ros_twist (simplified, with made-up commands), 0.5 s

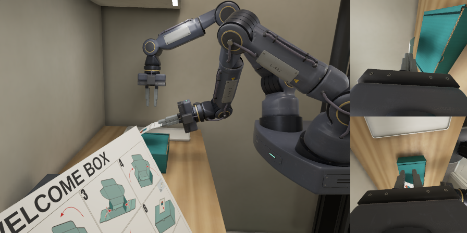R 573 -246 992, 1 14 -99, -100 10 0, 20. L 532 -105 950, 95 -5 -30, -30 3 -95, 0. Base. Camera 559 813 1222, -8 -96 -26, -100 7 4

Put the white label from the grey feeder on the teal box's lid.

right_twist: {linear: {x: 0.000, y: 0.000, z: 0.000}, angular: {x: 0.00, y: 0.00, z: 0.00}}
right_gripper: {position: 0.020}
left_twist: {linear: {x: -0.024, y: -0.040, z: -0.022}, angular: {x: -0.04, y: -0.14, z: -0.07}}
left_gripper: {position: 0.000}
cmd_vel: {linear: {x: 0.000, y: 0.000}, angular: {z: 0.000}}
